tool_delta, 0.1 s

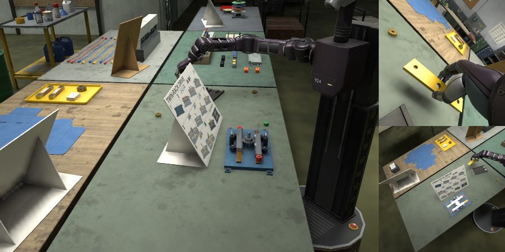R -41 633 1743, -1 100 1, -100 -1 3, 26, tips 13 19 104, 21 57 105, 5 57 105, -8 33 49, -18 33 44. Base. Camera 739, -1 46 89, 100 2 0

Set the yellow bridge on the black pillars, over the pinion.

R543449493501501483485t503530489i498486496m499486494r500501499l500500499 B500500500
